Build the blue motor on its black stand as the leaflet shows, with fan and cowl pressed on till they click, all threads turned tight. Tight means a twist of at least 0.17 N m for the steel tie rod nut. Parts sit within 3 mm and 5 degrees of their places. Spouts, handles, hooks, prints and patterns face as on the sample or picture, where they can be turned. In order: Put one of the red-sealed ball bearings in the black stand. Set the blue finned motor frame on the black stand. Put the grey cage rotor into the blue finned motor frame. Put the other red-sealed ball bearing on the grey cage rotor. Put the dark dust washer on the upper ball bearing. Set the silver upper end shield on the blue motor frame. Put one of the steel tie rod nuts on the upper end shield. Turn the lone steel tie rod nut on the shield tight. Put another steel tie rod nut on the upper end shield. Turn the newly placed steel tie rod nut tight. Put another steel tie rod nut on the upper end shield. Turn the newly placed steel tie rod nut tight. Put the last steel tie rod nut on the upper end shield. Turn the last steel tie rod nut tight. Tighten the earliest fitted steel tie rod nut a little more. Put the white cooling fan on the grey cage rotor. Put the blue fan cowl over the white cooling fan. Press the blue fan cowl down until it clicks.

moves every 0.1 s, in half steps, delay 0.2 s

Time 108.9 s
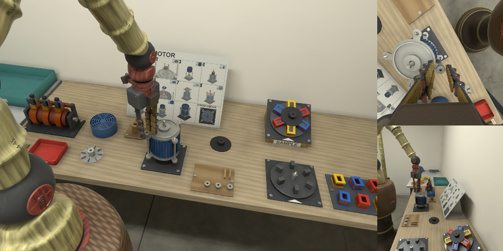C542 R472662419500600500437500422026e445513356

R501496498500438500500
R501496498500410500500
R501496498500392500500
R502496496500384500500
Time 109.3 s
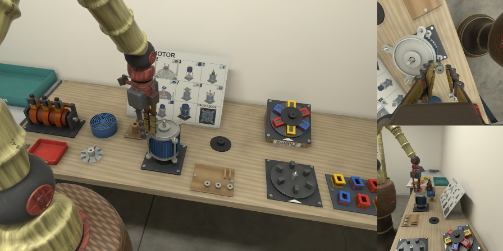C542 R472662419500600500462500407026e445512356

R501498498500382500500
R501496498500382500500
R499498497500380500500
R499496497500380500500
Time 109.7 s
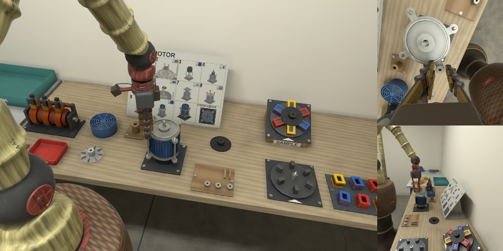C542 R472662419500600500541500409026e445513356

R500496496500382500500
R502496496500382500500
R502498496500382500500
R501498498500380500500
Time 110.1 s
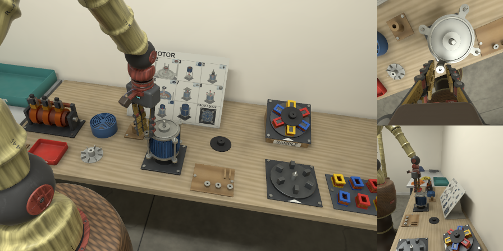C542 R472662419500600500592500460026e445512356

R501496498501382498500
R501496498501382498500
R499496497500382500500
R499496497500380500500
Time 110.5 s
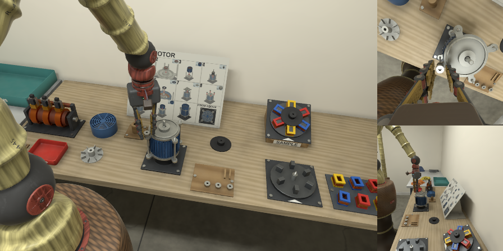C542 R472662419500600500587500550026e445512356

R501496498500382500500
R502498496500382500500
R502498496500382500500
R501496498500380500500
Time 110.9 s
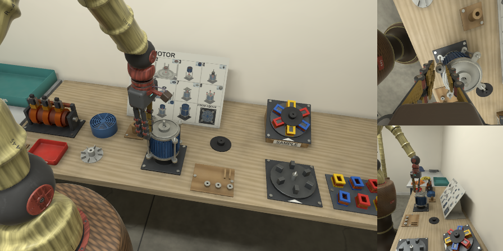C542 R472661419500600500521500598026e445512356

R499496497500384500500
R499496497500396500500
R500498496500416500500
R502496496502450501500
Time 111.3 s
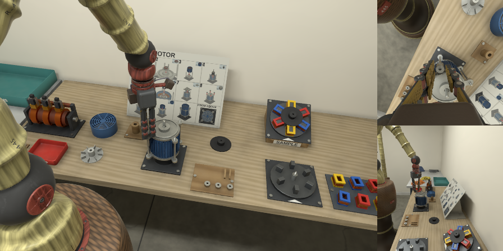C542 R472661419500600500443500582026e445512356

R502496496502480501500
hold
R501498498500500500489
hold
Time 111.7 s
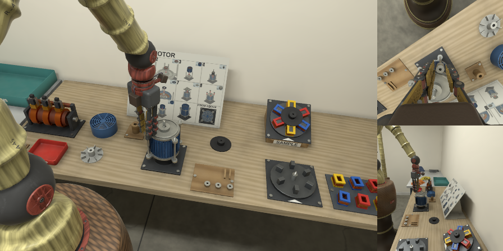C542 R472661419500600500421500561026e445512356

hold
hold
hold
hold
